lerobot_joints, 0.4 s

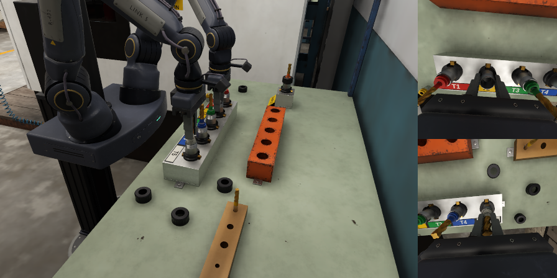R joints -37 22 -31 111 -11 53 14, 403 -176 989, 0 0 -100, 1 -100 0, 15. L joints -27 31 -7 111 -21 49 36, 400 89 948, -1 0 -100, -1 -100 0, 32. Torso joints 528. Base. Camera 648 -771 1369, -26 81 -53, 95 32 1
{"right_j1.pos": -37.1, "right_j2.pos": 21.7, "right_j3.pos": -31.1, "right_j4.pos": 111.3, "right_j5.pos": -11.2, "right_j6.pos": 53.0, "right_j7.pos": 14.3, "right_grip.pos": 14, "left_j1.pos": -27.3, "left_j2.pos": 30.6, "left_j3.pos": -6.5, "left_j4.pos": 110.7, "left_j5.pos": -20.6, "left_j6.pos": 48.6, "left_j7.pos": 36.1, "left_grip.pos": 29, "t1.pos": 528.5, "forward.pos": 0.0, "left.pos": 0.0, "turn_left.pos": 0.0}

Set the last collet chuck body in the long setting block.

{"right_j1.pos": -37.0, "right_j2.pos": 21.8, "right_j3.pos": -31.0, "right_j4.pos": 111.4, "right_j5.pos": -11.1, "right_j6.pos": 52.9, "right_j7.pos": 14.2, "right_grip.pos": 28, "left_j1.pos": -27.2, "left_j2.pos": 30.7, "left_j3.pos": -6.5, "left_j4.pos": 110.7, "left_j5.pos": -20.6, "left_j6.pos": 48.6, "left_j7.pos": 36.0, "left_grip.pos": 42, "t1.pos": 528.3, "forward.pos": 0.0, "left.pos": 0.0, "turn_left.pos": 0.0}
